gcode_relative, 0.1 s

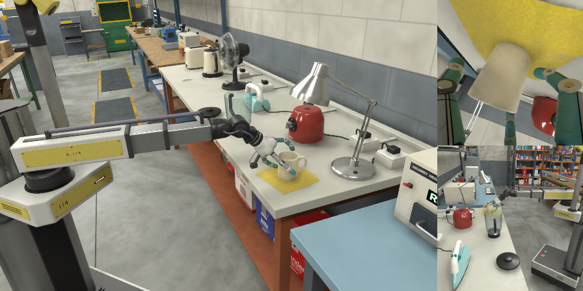R 738 509 966, 60 42 -68, -56 83 2, 115, tips 0 -90 143, 47 27 147, -46 27 147. Camera 1034 -578 1590, -43 79 -44, 89 44 -7

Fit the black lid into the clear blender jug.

G91 G1 X-0.3 Y-0.1 Z13.8 A0.5 B-0.8 C0.0 S115.7
